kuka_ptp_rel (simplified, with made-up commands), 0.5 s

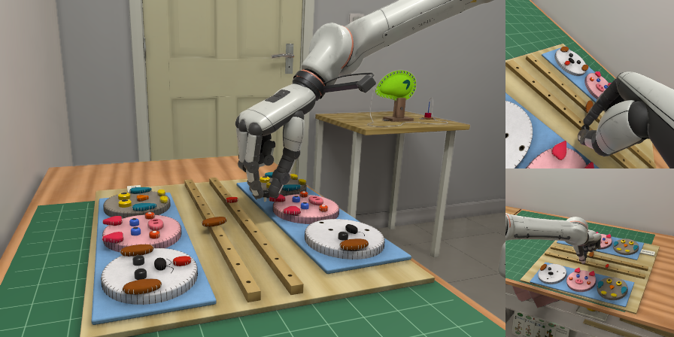R joints 30 14 102 33 43 -80, 655 -207 81, 9 1 -100, 98 16 9, 1, tips 21 50 177, 23 82 178, 9 63 93, -14 58 83, -31 59 74. Torso joints 270. Base. Camera 909 497 321, -30 -92 -26, -95 31 1

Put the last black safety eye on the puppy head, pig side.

PTP_REL {A1 -1.42, A2 -8.26, A3 10.79, A4 2.76, A5 10.63, A6 -20.59}
GRIP(0.0)
SET_middle({middle_x 0.1, middle_y 1.2, middle_z -1.2})
SET_ring({ring_x 0.4, ring_y 1.6, ring_z -0.6})
